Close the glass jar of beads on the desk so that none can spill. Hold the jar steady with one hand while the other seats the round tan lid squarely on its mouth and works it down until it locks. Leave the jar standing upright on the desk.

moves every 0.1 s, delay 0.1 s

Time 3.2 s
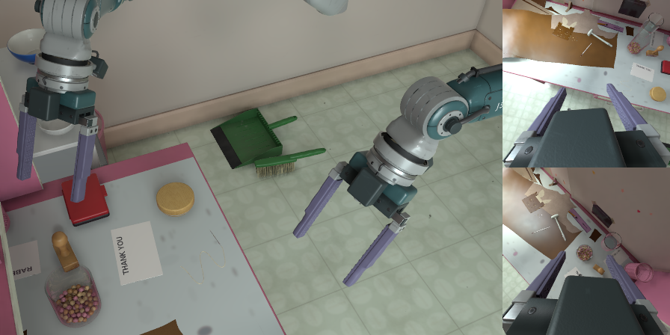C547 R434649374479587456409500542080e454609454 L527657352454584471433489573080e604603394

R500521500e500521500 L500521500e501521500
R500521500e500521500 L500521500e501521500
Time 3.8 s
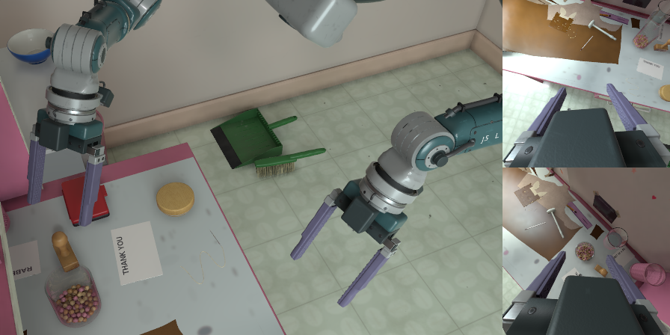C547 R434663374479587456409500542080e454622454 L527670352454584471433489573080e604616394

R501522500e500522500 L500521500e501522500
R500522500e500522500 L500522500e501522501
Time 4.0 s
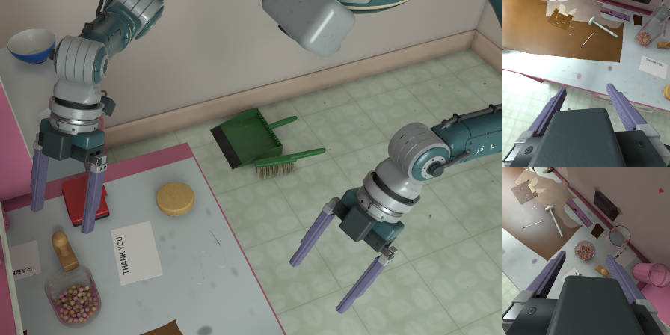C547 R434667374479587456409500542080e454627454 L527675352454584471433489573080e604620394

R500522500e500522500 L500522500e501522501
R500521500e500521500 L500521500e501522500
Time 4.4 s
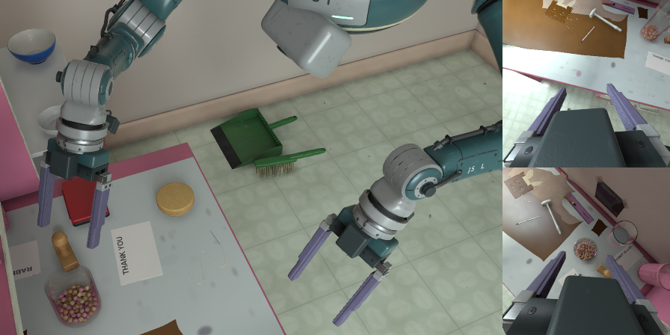C547 R434676374479587456409500542080e454636454 L527684352454584471433489573080e604630394

R500521500e500522500 L500521500e501522500
R500522500e500522501 L500522500e501522500
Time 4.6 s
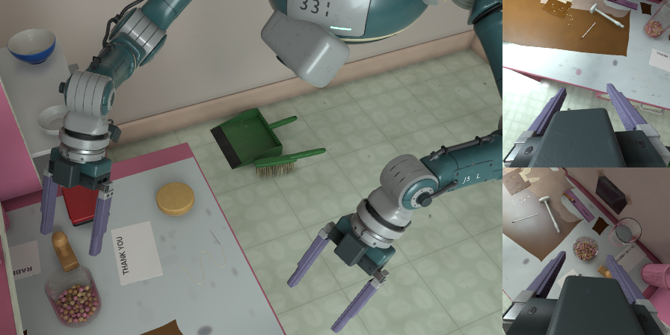C547 R434681374479587456409500542080e454640454 L527689352454584471433489573080e604634394

R500521500e500522500 L500521500e501522500
R500519500e499521500 L500519500e501521500
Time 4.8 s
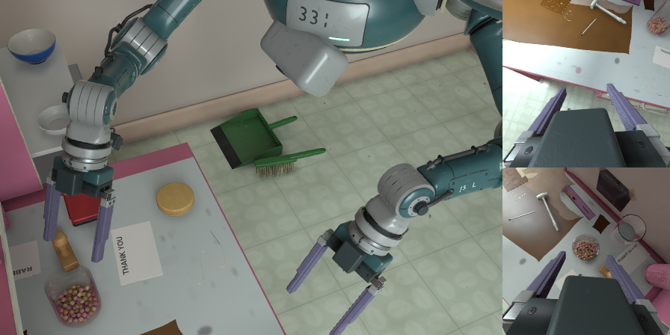C547 R434686373479587456409500542080e454645454 L527693352454584471433489573080e604639394

R500513500e499517500 L500513500e501517499
R500508500e499511500 L500508499e501511499
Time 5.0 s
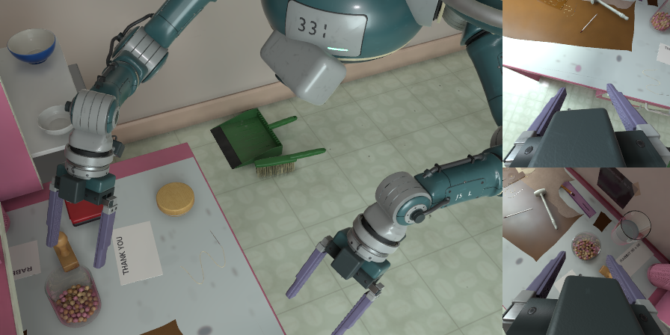C547 R434689374479587456409500542080e454650454 L527697352454584471433489573080e604643394

hold
hold
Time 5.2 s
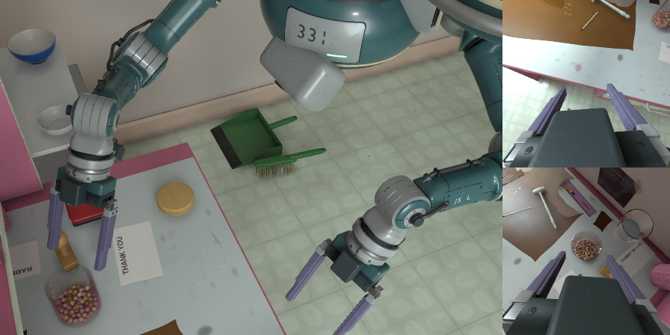C547 R434691374479587456409500542080e453652454 L527698352454584471433489573080e604646394

R500503499
R498511495
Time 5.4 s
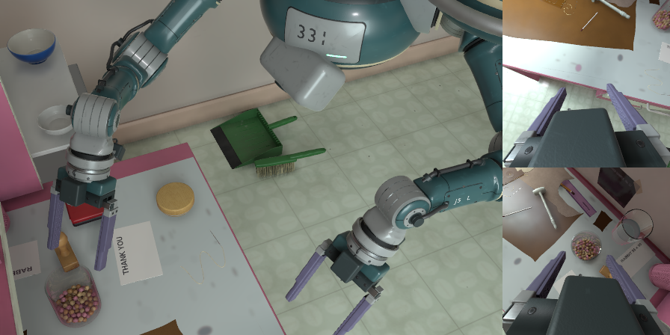C547 R434690373479587456409500542080e453652454 L527698352454584471433489573080e604646394

R496520491
R495524488
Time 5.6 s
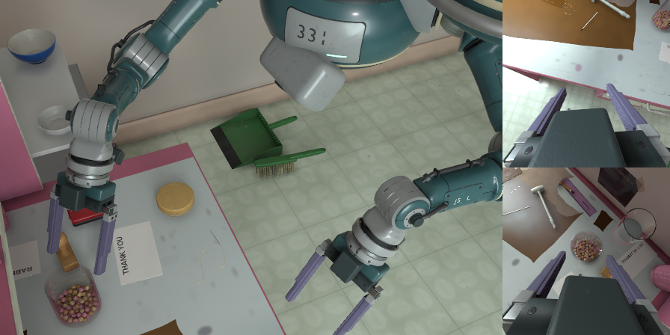C547 R433693372479587456409500542080e454652453 L527698352454584471433489573080e604646394

R495525487
R495524487
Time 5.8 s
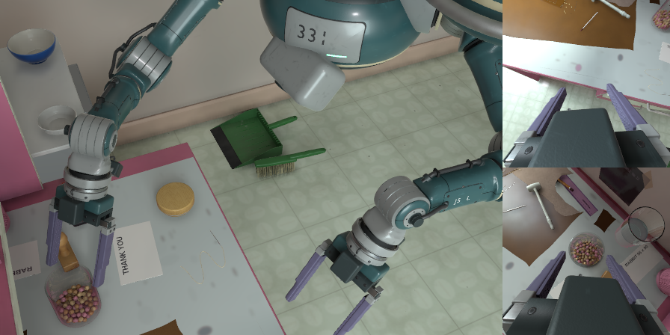C547 R432699370479587456409500542080e455653451 L527698352454584471433489573080e604646394

R495522489
R495519490
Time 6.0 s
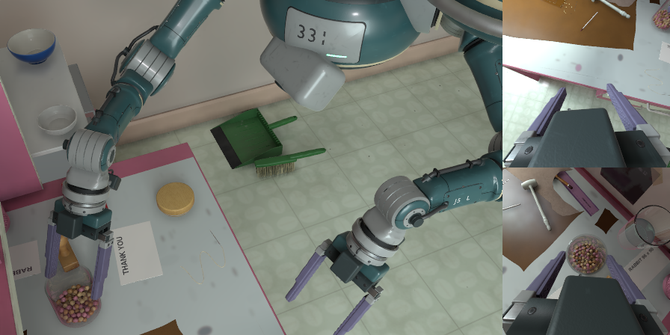C547 R431704367479587456409500542080e457652448 L527698352454584471433489573080e604646394

R496515492
R498509495
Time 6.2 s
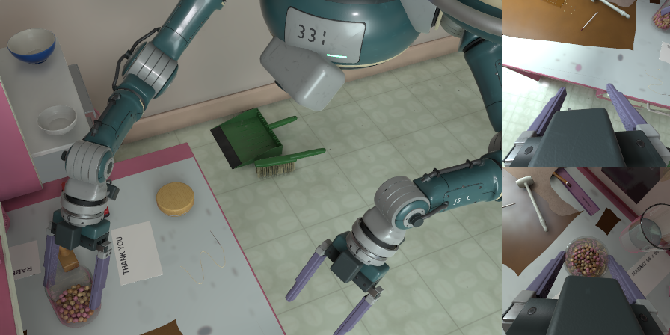C547 R430708365479587456409500542080e459652445 L527698352454584471433489573080e604646394

hold
hold
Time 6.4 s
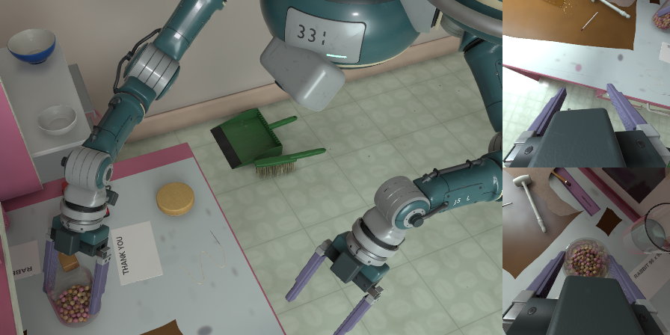C547 R430709364479587456409500542080e460651443 L527698352454584471433489573080e604646394

hold
R500500500500500500460
R500500500500500500460
R500500500500500500460
hold
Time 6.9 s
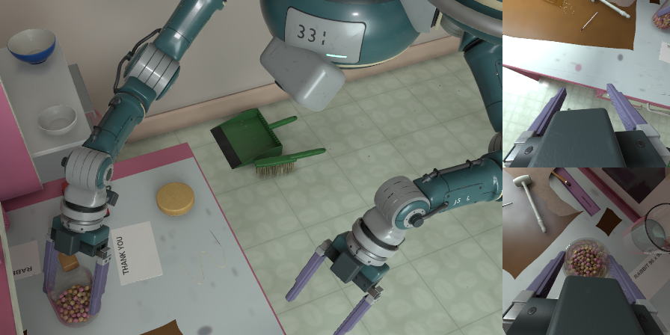C547 R430709364479587456409500542080e460651443 L527698352454584471433489573080e604646394

R500500500500500500460
R500500500500500500490
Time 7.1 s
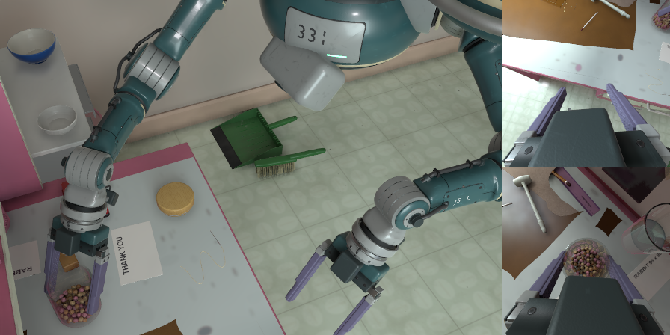C547 R430709364479587456409500542075e460651443 L527698352454584471433489573080e604646394

R500500500500500500490
R500500500500500500490
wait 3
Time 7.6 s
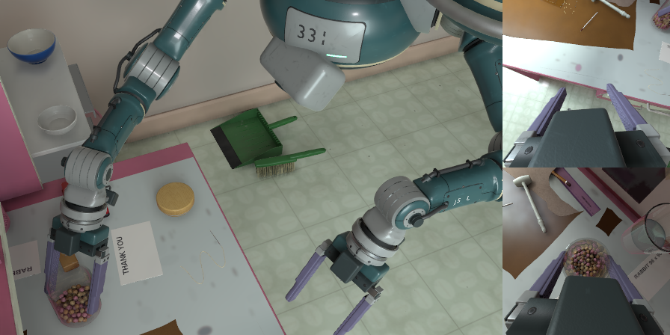C547 R430709364479587456409500542075e460651443 L527698352454584471433489573080e604646394

hold
R504490501 L491501505497502503500
R511480503 L480501509494505506500
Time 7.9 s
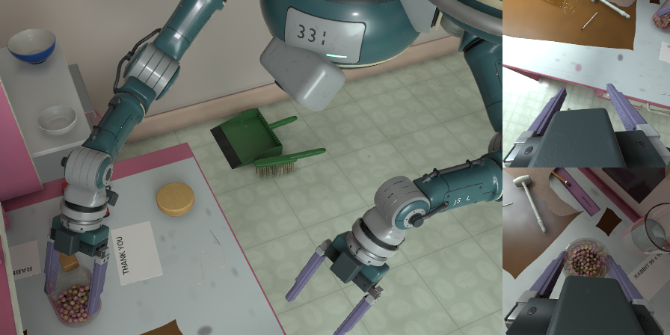C547 R430709365480587456409500542075e460651443 L527698352454584470433489573080e604646394

R527482506 L470501514492508508500
R542490509 L463501516490510510500
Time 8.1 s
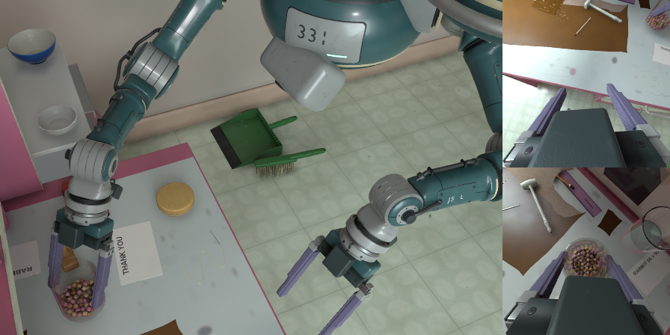C547 R433704365479587456409500542075e459652445 L522698354448580469437489577080e604648395

R553496511 L460501519489511511500
R554499511 L459501521488512511500
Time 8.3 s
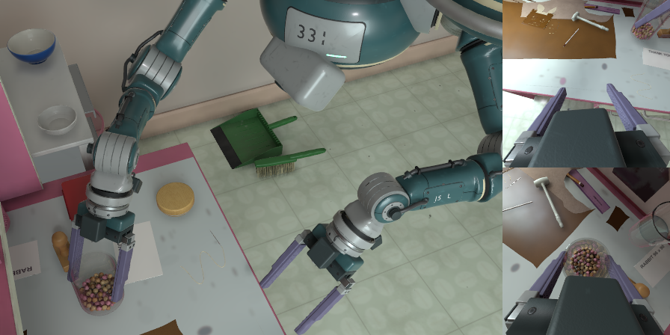C547 R443703367479587456409499542075e460655448 L514699358440573467444491582080e602651396

R549501509 L458501521488512511500
R542504507 L460501519489511511500
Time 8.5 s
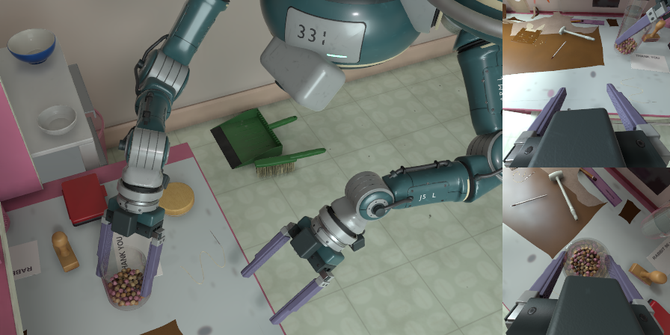C547 R454703370479587456409499542075e463659451 L505699363432565467452494587080e599654399

R529509505 L466501516491509510500
R515514503 L475500513493507508500
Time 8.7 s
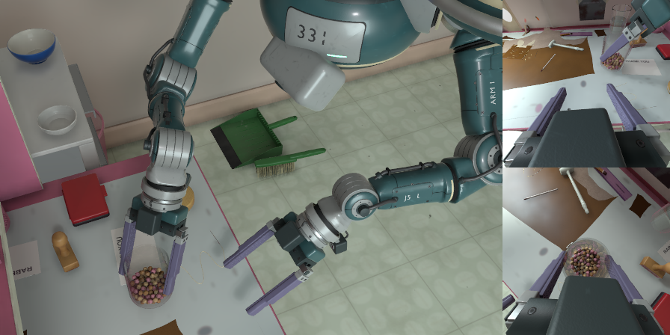C547 R462704371479587456409500542075e466661451 L497699367424557468459497591080e596658401

R505513501 L484500508495505505500
R502508499500501500500 L491500504
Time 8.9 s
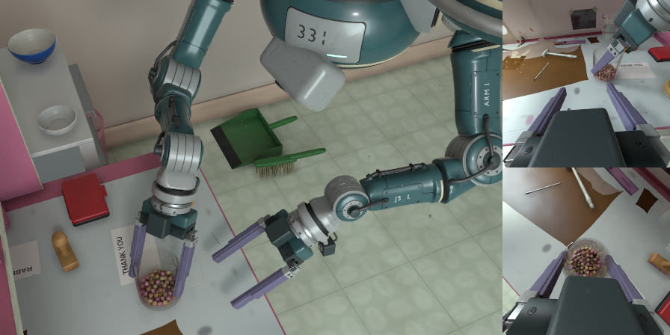C547 R464707371479587456409500542075e468663452 L492699369420552469463499593080e593660403

R500504499 L496500501499501501500
hold
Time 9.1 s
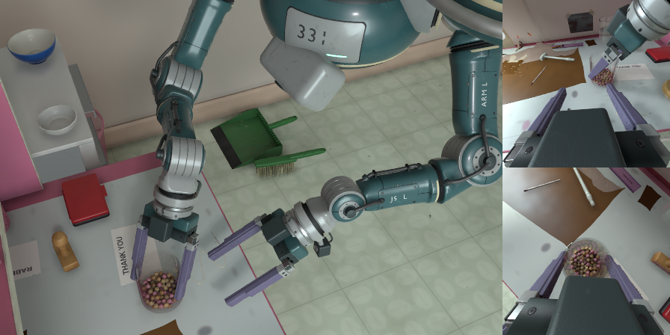C547 R465709371479587456410500543075e469663452 L491699370419550470465500594080e592660403

hold
hold
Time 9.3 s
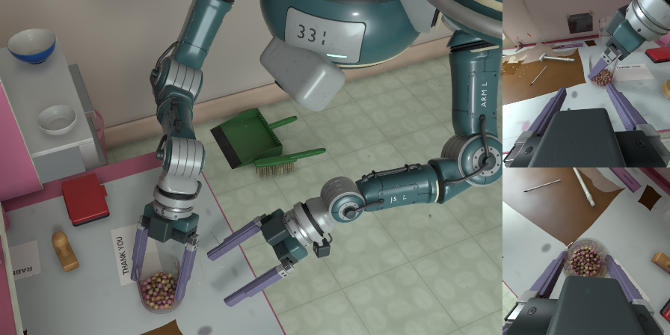C547 R465709371479587456410500543075e469663452 L491699370419550470465500594080e592660403

R499502500500500500510
hold
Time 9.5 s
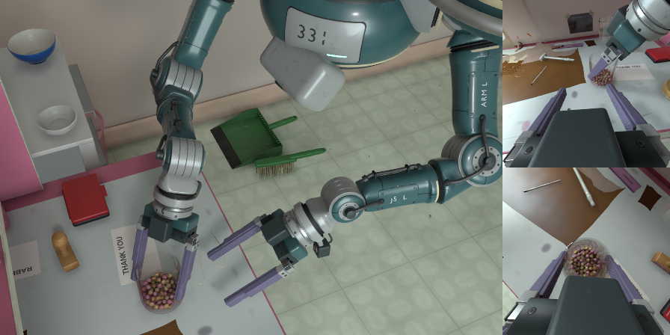C547 R464709371479587456410500543075e469663452 L491699370419550470465500594080e592660403

hold
hold
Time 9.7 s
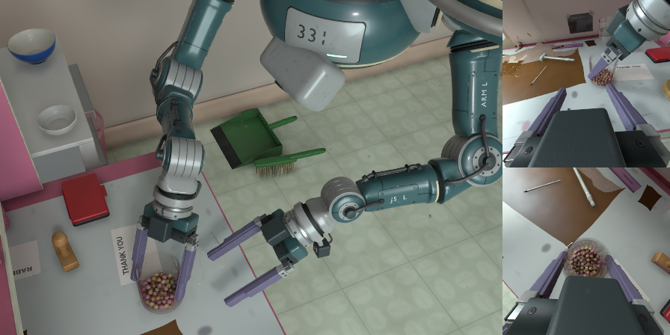C547 R464709371479587456410500543075e469663452 L491699370419550470465500594080e592660403

R500501500
hold
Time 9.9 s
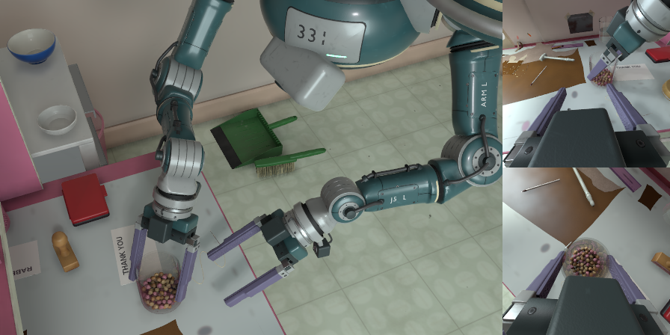C547 R464709371479587456410500543080e469664452 L491699370419550470465500594080e592660403

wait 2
R502490505 L499502504
R505479511 L499504508
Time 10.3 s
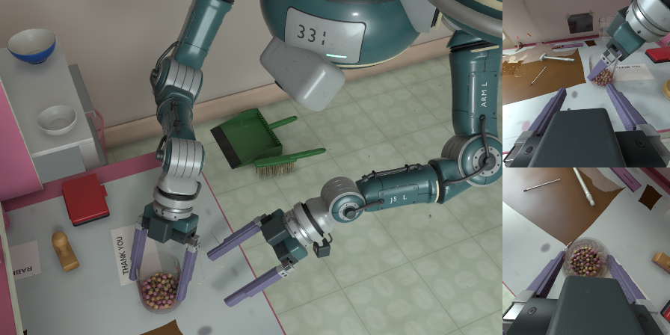C547 R464709371479587456410500543080e469664452 L491699370419550470465500594080e592660403

R507469517502500499500 L498505513
R509466522504501498500 L497506515
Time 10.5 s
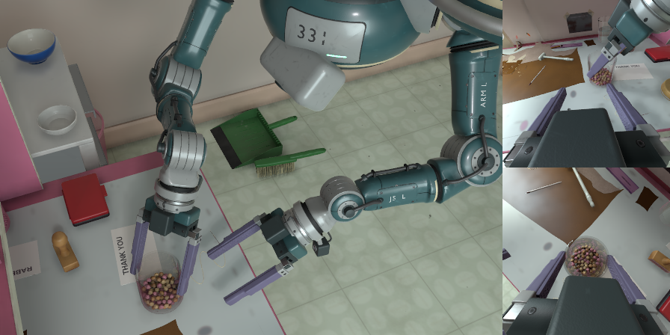C547 R465705373479587455410500543080e468664454 L490700371419550470465500594080e592661404

R506473533507502497500 L496508517
R503485545510502496500 L496509519
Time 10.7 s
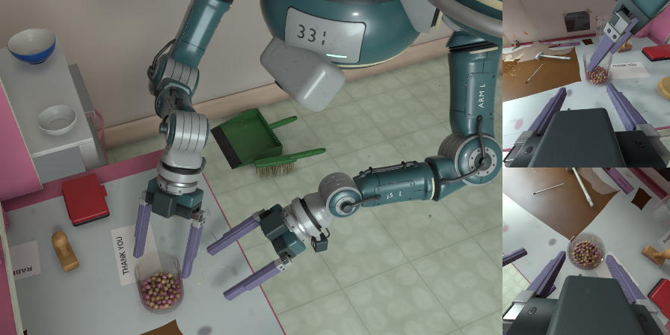C547 R467698378480588458410500543080e467663454 L490701374419550470465500594080e592663407

R501495554511502495500 L493508516
R499500556511503494500e483499527 L490507511
